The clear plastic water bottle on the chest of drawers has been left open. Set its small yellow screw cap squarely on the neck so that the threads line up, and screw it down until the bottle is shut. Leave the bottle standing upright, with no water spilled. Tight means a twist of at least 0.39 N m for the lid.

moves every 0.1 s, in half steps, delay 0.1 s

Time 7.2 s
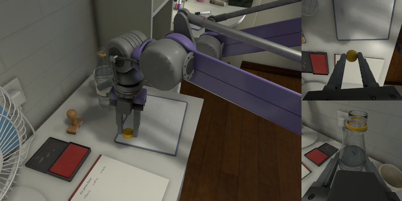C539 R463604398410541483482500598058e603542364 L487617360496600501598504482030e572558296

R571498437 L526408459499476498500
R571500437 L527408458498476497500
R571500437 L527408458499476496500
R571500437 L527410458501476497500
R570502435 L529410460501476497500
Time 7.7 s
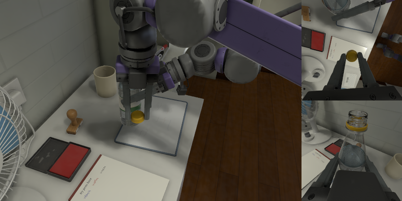C539 R483604380410541483482500598058e615526355 L494591348499600499600501505030e577544290

R569500438 L531410463502476499500
R569500438 L540418476502476499500
R569500438 L550434496502478499500
R564500444 L556464523501482502500
R555500449 L557490544501486502500
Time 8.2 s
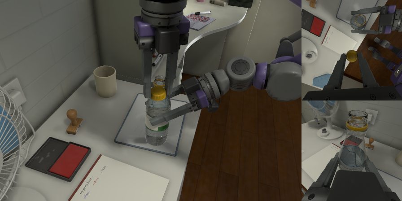C539 R502604363410541484482500598058e629517347 L506569343500600501596500527030e584534284

R546500460 L554502549500490500500
R535500470 L546506544502492499500
R523500477 L534504533
R515498486 L520502520502498499500
L508502509
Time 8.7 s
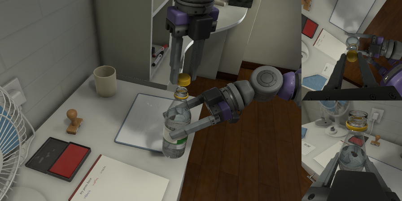C539 R512605354410541483482500598058e637513342 L518570354499600502594500535030e592528285

hold
L500500500
hold
L502502499500500500490
L503508501
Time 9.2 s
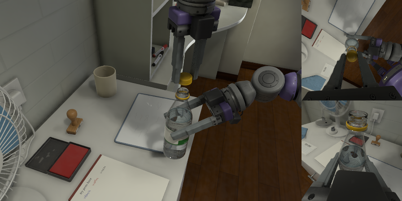C539 R512605353410541483482500598058e638512342 L518570354500600502594500535030e592528285

L501516502
L501522502
L503524501
L503520501
L500516500
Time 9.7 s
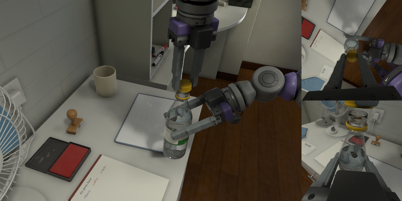C539 R512605353410541483482500598058e638513342 L519575355500600502594500535030e593526284

L500514500
L500514500
L500512500
hold
hold
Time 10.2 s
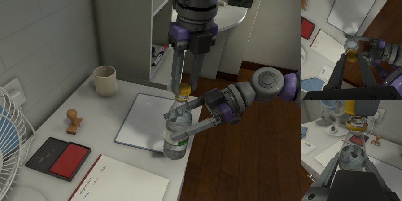C539 R512605353410541483481500598058e637513342 L519577355499600502594500535030e594526283

L501502502
L501494502
L500490500
L499486498
R502500499 L500488500
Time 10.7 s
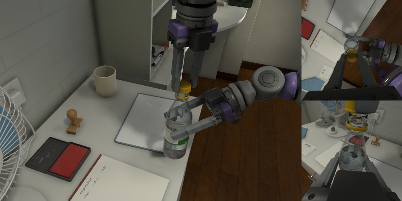C539 R512605353410541483482500598058e638512342 L519575355500600502594500535030e593526284

hold
L500500500
hold
hold
L500504500
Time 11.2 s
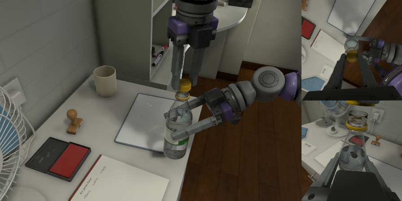C539 R512605353410541483482500598058e638513342 L519574355500600502594500535030e593527284

L500510500
L500512500
L500512500
L500512500
L500510500
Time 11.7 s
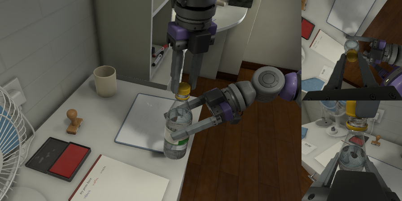C539 R512605353410541483482500598058e638513342 L518577355500600502594500535030e593526283

L500506500
L503502501500500500500
hold
hold
L501502502499516498500
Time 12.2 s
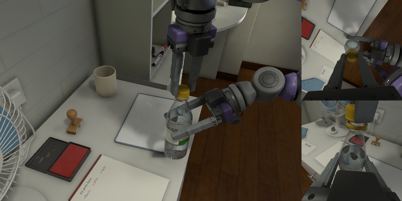C539 R513605353410540483482500598058e638513342 L518578355499600502594500535030e594526283

L501502502500534500500
L503502501500554500500
L503502501499570498500
L503502501499576498500
L500502500499576498500
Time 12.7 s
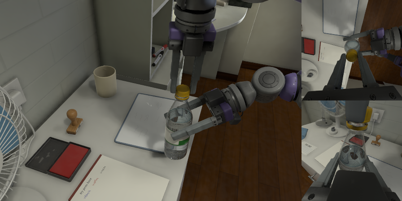C539 R513605353410540483482501598058e637513342 L518578355500600502600501490030e594526283

L502502499499576498500
L502502499499578498500
L502502499500578500500
L500502500499576498500
L500502500497576499500
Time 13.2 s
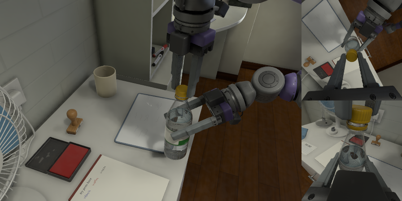C539 R512605353410540483482501598058e637513342 L518578355501600502568501426030e593527283

L502504499498578501500
L502502499500578500500
L502502499497576499500
L500502500497576499500
L500504500498576501500
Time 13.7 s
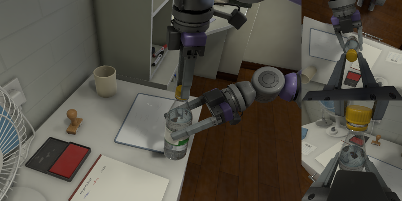C539 R512605353410540483482501598058e637513342 L519579355502600501502501400030e592527284

L502502499498576501500
L501502497498576501500
L499502498498576501500
L499502498498576501500
L500502500498578501500
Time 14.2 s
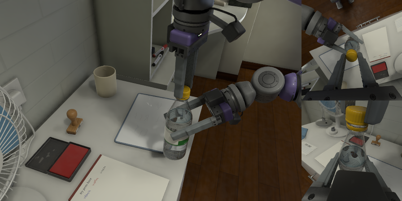C539 R512605353410540483482501598058e637513342 L519579355502600500435501424030e592528285

L500502500498578501500
L500502500498576501500
L499502498499576503500
L497502499499576503500
L497502499501576502500
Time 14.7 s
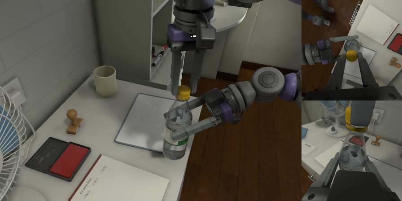C539 R512605353410540483482500598058e637513342 L519579355501600498401501487030e593528285

L498502501501576502500
L498502501499576503500
L500502500501576502500
L498502501501576502500
L497502499501576502500
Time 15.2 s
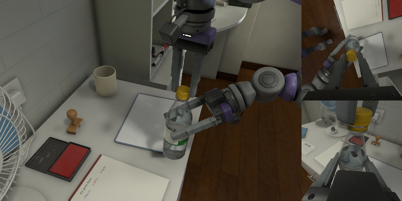C539 R512605353410541483482500598058e637513342 L519579355500600498417501556030e593527285

L498502501503574501500
L498502501503564501500
L500502500501554502500
L500502500503542501500
L501502502503532501500
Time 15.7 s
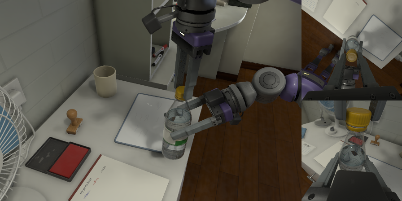C539 R512605353410541484483500599058e638512342 L519579355499600498463501593030e593527284

R502500499500498500504 L500500500503518501500
R502498499
hold
hold
L499500503
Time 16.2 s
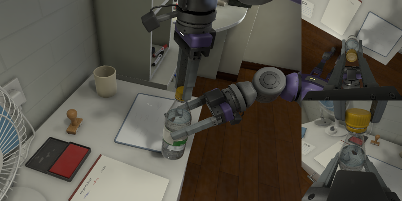C539 R513605353410541485483499599057e638512342 L519579354498600499472501596030e594526284

hold
hold
L500500500502514499500
L500500500502528499500
R501498497 L500500500501536502500
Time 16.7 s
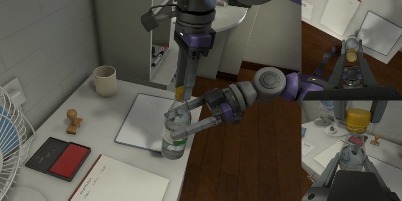C539 R513605354410541485483500599057e638512342 L519579355499600499478501598030e594527284

L501500502501538502500
R502498499498494501500 L501500502502534499500
L500500500502528499500
R499498498500492500500 L500500500500518500500
R501498497 L500500500500510500500
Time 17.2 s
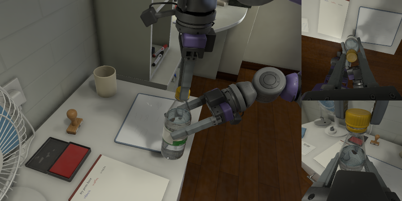C539 R512605354410541485483500599057e638512342 L518579355498600500504500600030e594526284

L500500500
hold
L502500499500508500500
L502500499501516502500
L500500500500524500500
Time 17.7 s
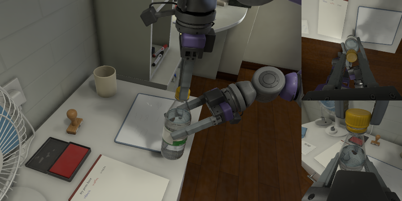C539 R513605354410541484482500598057e638512342 L519579355498600500507500600030e594526284

L500500500500526500500
L500500500500524500500
hold
L502500499500508500500
hold
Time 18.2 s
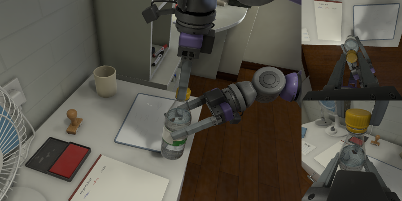C539 R513605354410541484482499598057e638512342 L518579355498600500521500598030e594526283

hold
L502500499500516500500
L502500499500526500500
L502500499500528500500
L500500500500522500500
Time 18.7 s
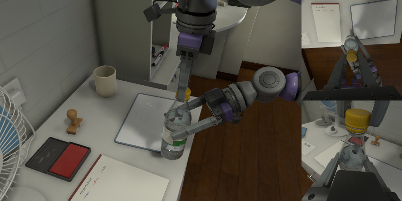C539 R513605353410541484482499598057e638512342 L519579355498600501532500595031e594526283

L500500500500514500500
hold
R502498499498496501500
hold
hold
